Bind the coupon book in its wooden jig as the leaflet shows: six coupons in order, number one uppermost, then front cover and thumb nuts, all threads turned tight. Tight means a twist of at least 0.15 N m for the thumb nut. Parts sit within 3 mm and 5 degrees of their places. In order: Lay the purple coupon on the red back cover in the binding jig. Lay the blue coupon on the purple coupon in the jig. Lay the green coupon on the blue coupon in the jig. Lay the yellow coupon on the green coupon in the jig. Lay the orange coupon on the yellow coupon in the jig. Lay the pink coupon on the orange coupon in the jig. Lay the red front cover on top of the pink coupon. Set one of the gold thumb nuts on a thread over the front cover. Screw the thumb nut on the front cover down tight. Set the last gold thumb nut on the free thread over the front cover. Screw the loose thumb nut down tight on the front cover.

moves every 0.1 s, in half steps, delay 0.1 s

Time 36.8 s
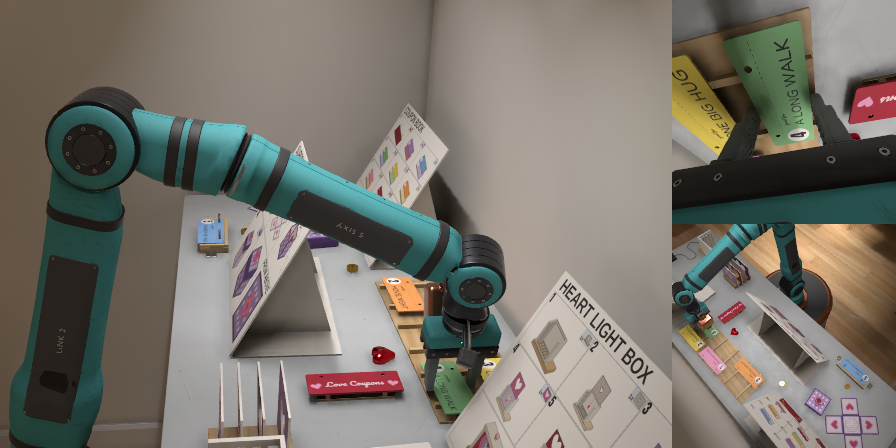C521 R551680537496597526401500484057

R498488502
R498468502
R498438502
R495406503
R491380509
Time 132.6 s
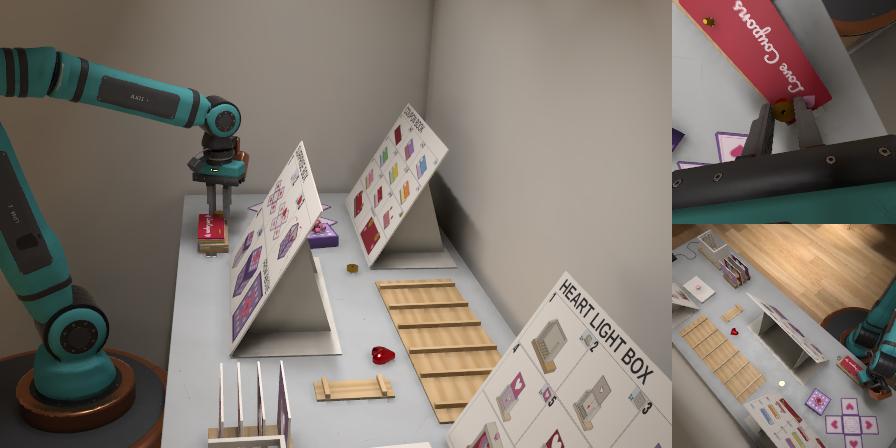C521 R438674705500600500408500539023

R499500498502648499500
R499500499501648499500
R498500499501646498500
R498500499500646500500
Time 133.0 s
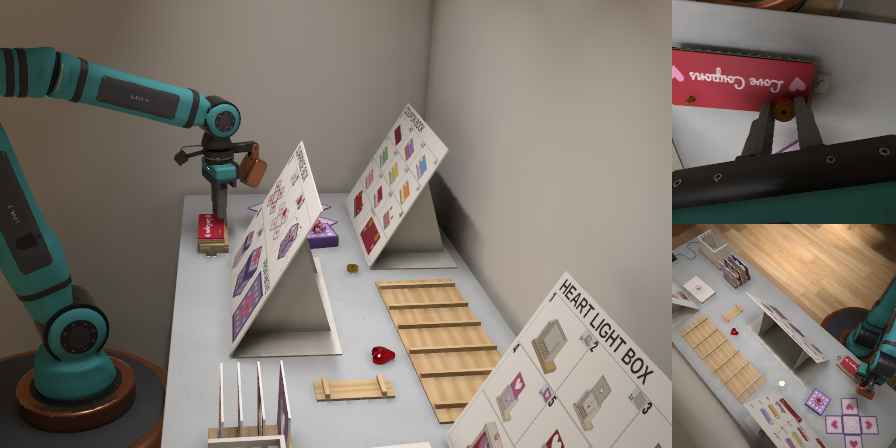C521 R438674705500600500466500594023

R498500500500648500500
R498500500500648500500
R498500501500648500500
R498500501500648500500
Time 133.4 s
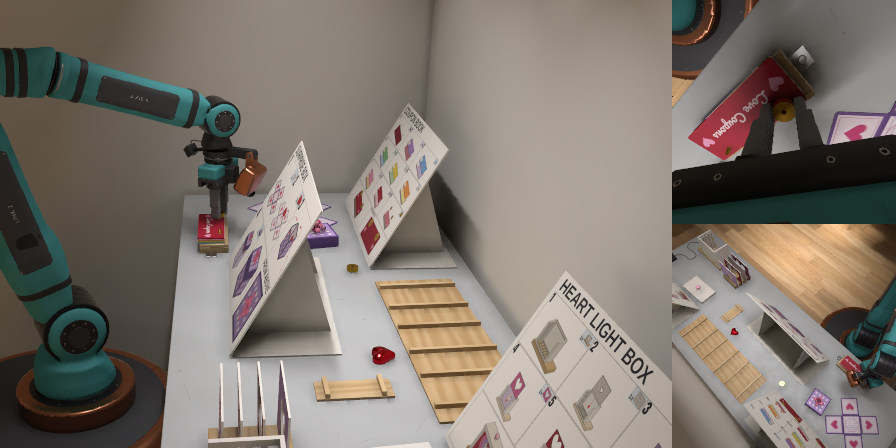C521 R438674705500600500545500589023

R499500498500648500500
R498500499501648498500
R498500499501648498500
R498500499500648500500
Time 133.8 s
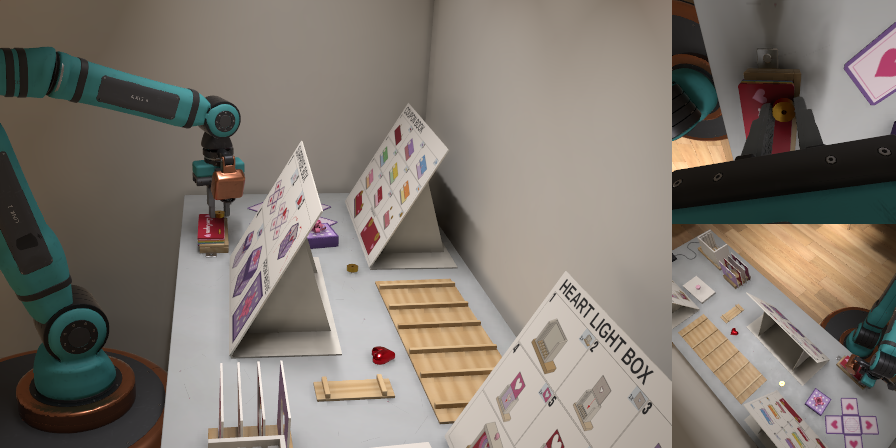C521 R438674705500600500596500527023

R498500500500648500500
R498500500502640500500
R500500500502602499500
hold
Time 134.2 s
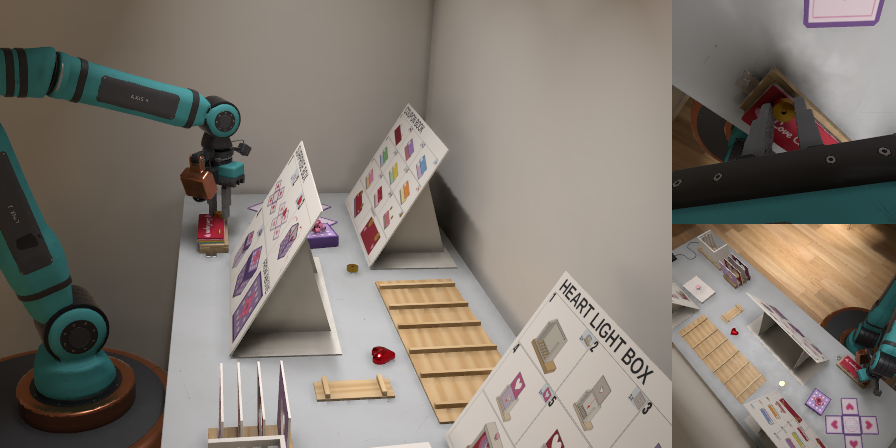C521 R438674705500600500586500448023

hold
R499500499500506500500
hold
hold
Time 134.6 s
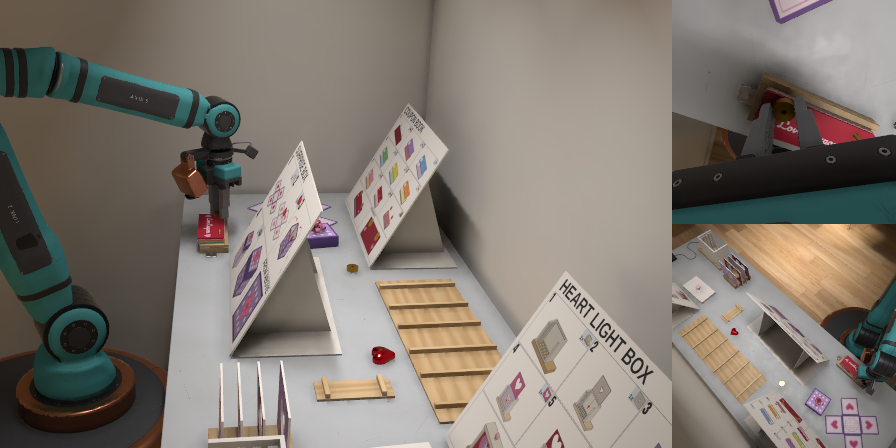C521 R438674705500600500570500429023

hold
R499500499500498500510
hold
hold
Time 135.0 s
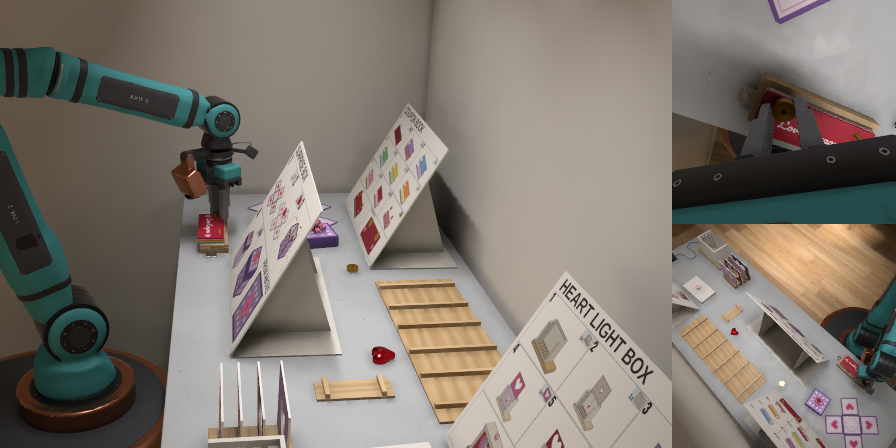C521 R438674705500600500570500429033

hold
R497498500500476500500
R497498500500432500500
R499498501500390500500
R500498500500364500500
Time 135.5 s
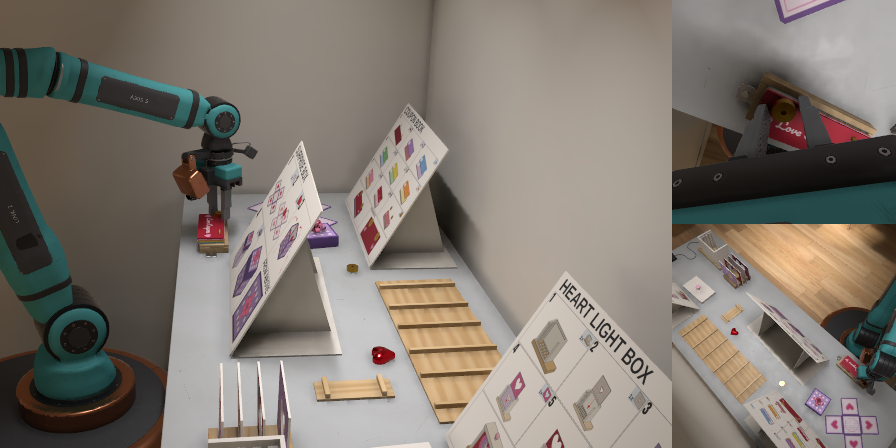C521 R438675705500600500578500437033

R500498500500354500500
R497498499500352500500
R498498498500352500500
R498498500500352498500
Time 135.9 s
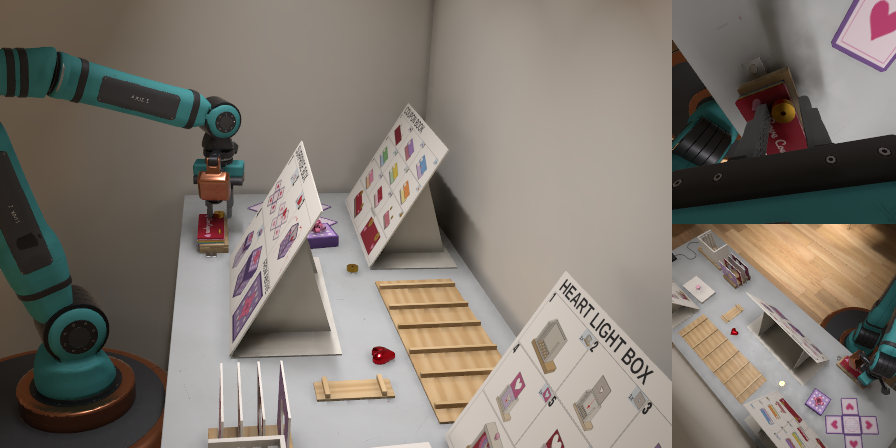C521 R438675706500600500600500510033

R498498499501352498500
R498498499501352498500
R498498499500354500500
R499498498500354500500
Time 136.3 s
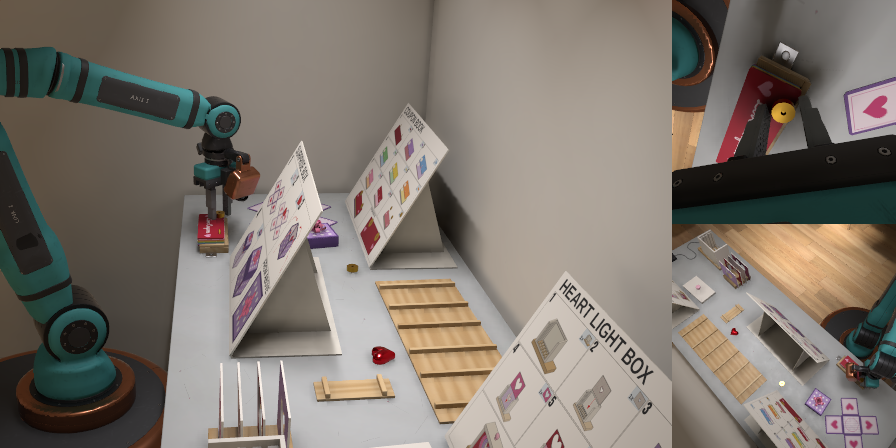C521 R438675706500600500560500580033

R497498499499352498500
R498496499500352498500
R498496500500352500500
R498498500500352500500
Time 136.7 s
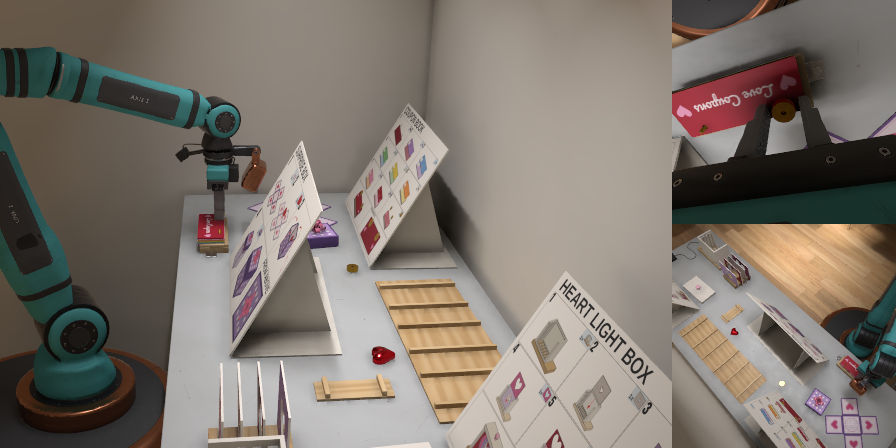C521 R438675706500600500483500599033

R498498499500352500500
R498498499500352500500
R499498499500354500500
R499498498500354500500
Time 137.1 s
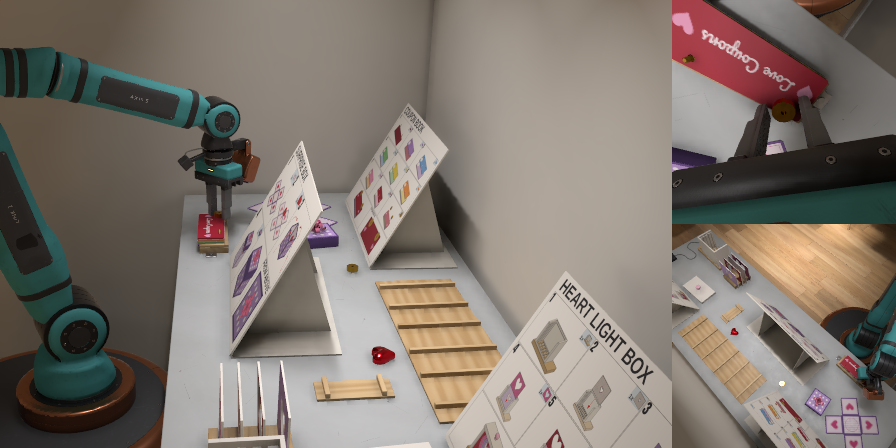C521 R438674706501600500416501554033

R499498498500352500500
R498498498500352500500
R498498500500352500500
R498498500500352502500
